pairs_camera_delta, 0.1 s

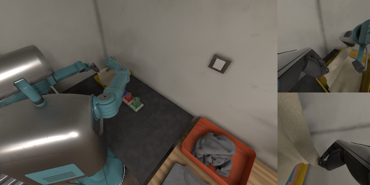R -216 -300 1272, 42 13 90, -51 -78 36, 0, tips 15 39 124, 17 53 125, 6 44 67. L -363 -195 1158, 47 40 79, 33 74 -58, 0, tips 15 -40 123, 16 -54 124, 7 -45 63. Base. Camera 903, 1 -65 -76

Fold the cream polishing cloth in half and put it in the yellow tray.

R: position x=-10 y=-6 z=+6 rotation rx=+1.5 ry=-0.7 rz=+1.2 thumb thumb_x=+1 thumb_y=+2 thumb_z=+0 index index_x=+0 index_y=-3 index_z=-1 middle middle_x=+0 middle_y=+0 middle_z=-1 | L: position x=-10 y=-7 z=+6 rotation rx=+0.4 ry=-0.6 rz=-0.2 thumb thumb_x=+1 thumb_y=-8 thumb_z=-3 index index_x=+1 index_y=+5 index_z=-2 middle middle_x=+0 middle_y=+0 middle_z=+0 | base forward=+0 left=+0 turn_left=+0.0
